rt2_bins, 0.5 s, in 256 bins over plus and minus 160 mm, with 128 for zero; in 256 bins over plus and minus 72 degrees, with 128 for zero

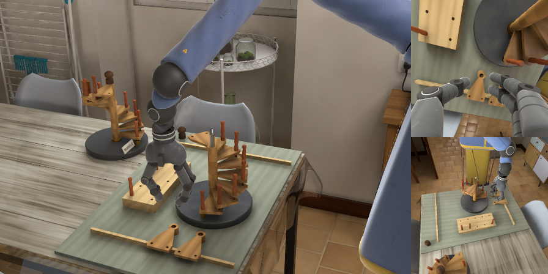R 721 141 881, -1 -1 -100, -91 -42 2, 39, tips 0 -32 177, 15 30 178, -15 30 178. Base. Camera -166 1087 1735, 55 -69 -46, -79 -61 -3

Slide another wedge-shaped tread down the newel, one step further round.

0 121 132 86 128 127 140 188 128 128 128 128 128 128 128 128 128 128 128 128
